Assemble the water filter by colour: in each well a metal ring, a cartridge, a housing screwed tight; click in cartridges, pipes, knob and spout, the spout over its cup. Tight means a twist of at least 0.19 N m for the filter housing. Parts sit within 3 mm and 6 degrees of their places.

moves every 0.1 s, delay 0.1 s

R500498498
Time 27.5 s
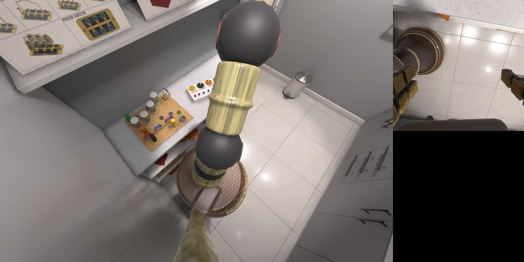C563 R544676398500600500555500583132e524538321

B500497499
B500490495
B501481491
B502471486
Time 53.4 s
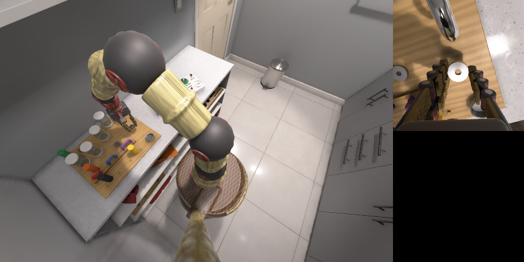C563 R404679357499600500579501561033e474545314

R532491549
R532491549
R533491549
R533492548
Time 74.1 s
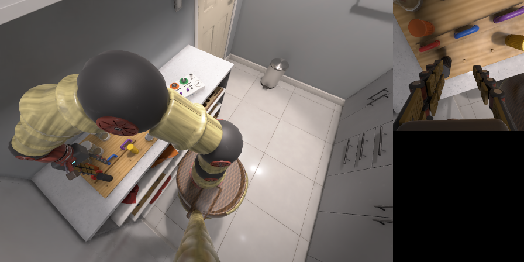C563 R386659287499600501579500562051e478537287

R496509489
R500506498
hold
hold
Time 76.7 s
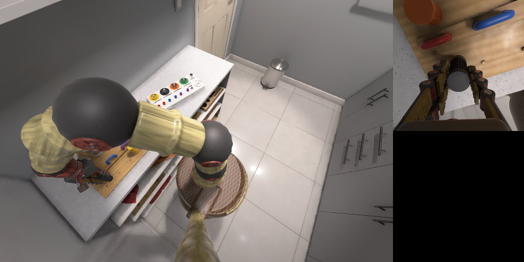C563 R384680280500600500578501562031e466545285

R501491500
R501485500
R501482501
R502484501
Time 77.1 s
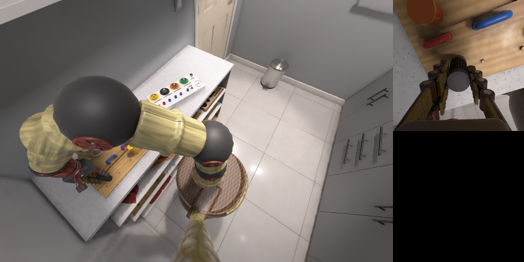C563 R384677280499600500578501562030e468544285

R502489500
R501495500
hold
hold
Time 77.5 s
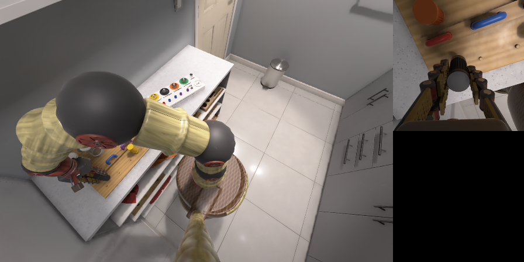C563 R384673280499600500578501562030e469542285

R503492503
R505484508
R509477519
R513475530
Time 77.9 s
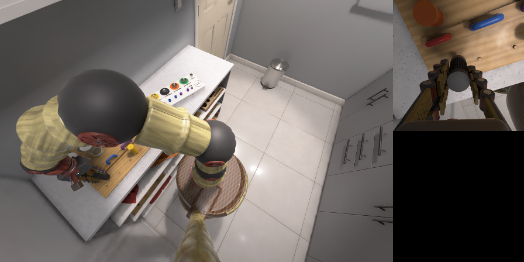C563 R384671282499600500578501562030e471541286

R518478541
R521483548
R522488552501501499500
R522492553
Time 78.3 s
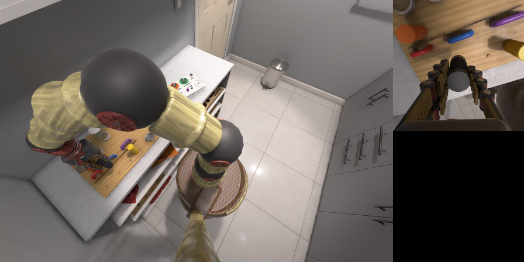C563 R390662297499600499578502562030e480537291

R522495553
R523497554
R523497554
R523497554
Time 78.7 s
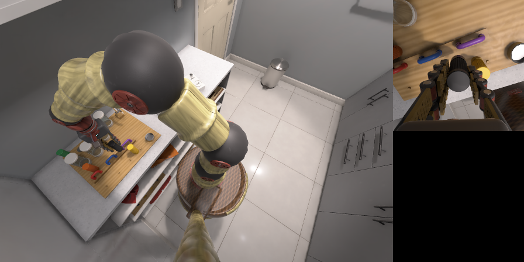C563 R399660319499600499579501561030e485536296

R523497554
R524498554
R523498554
R523498553
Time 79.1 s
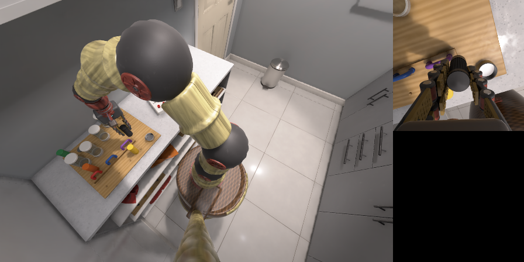C563 R407660341499600499579501561030e488535302

R522497554
R522497554
R523498554
R523498554
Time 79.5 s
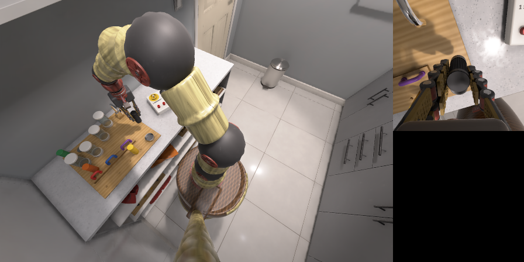C563 R416659363500600499579501561030e488536309

R523498554
R522498554
R522498554
R522498554
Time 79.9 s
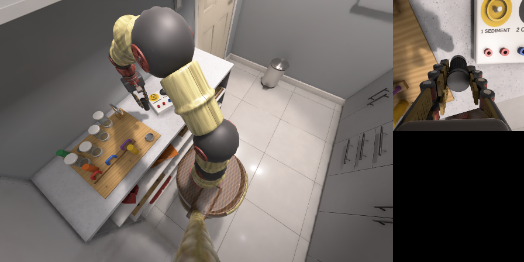C563 R425659385499600499579501561030e488539318

R523498554
R523498553
R522498553
R521499552
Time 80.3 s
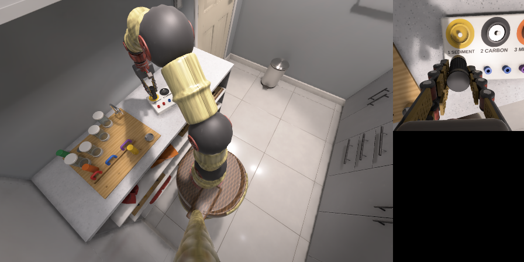C563 R434658407500600499579501562030e487543329

R519503545501501499500
R515506537
R509509522
R504510509
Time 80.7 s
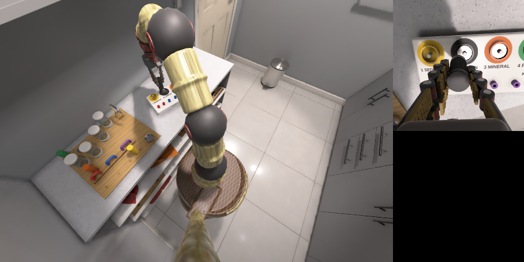C563 R441660426500600499579500561030e487549341

R501506500
hold
hold
hold
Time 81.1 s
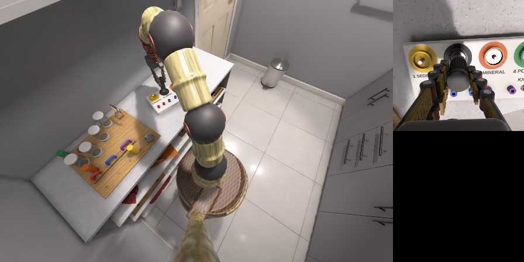C563 R442663429500600500579500561030e487550343

hold
R500498499
hold
R499497498
hold
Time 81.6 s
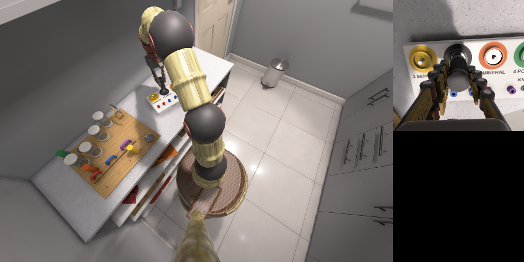C563 R442663429500600500579500561030e487550344

R500498498
hold
hold
R500502498
R501506498500500501500
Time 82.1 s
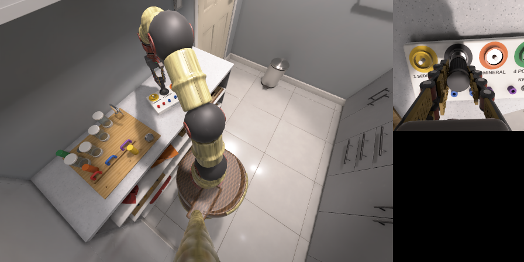C563 R442663429500600500579500561030e486550344

R501507498
R501505499
R500504498
R500504498
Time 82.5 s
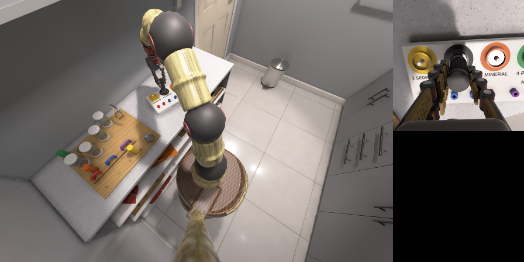C563 R442666429500600500579500561030e486551344

hold
hold
hold
R500503498
R501506498
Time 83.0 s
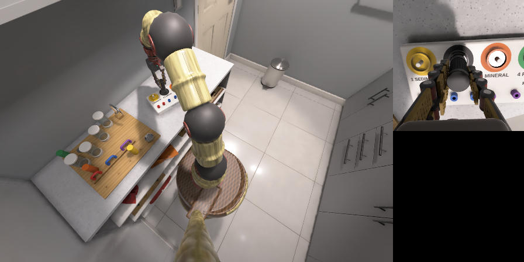C563 R442667429500600500579500561030e486552345

R501509498
R501510498
R500511498
R500514498
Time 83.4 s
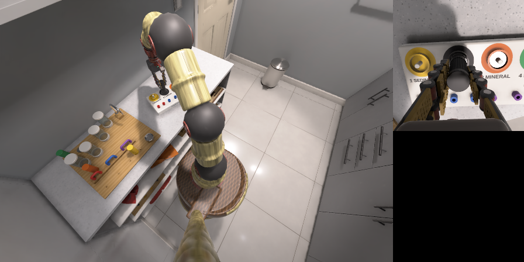C563 R442669429500600500579500561030e485552346

R500516498
R501516498
R501515498
R501514498
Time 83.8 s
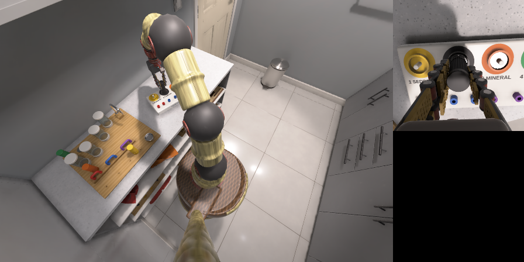C563 R441671430500600500579500561030e484553348

R501510498
R501505498
R501500498
R501496498
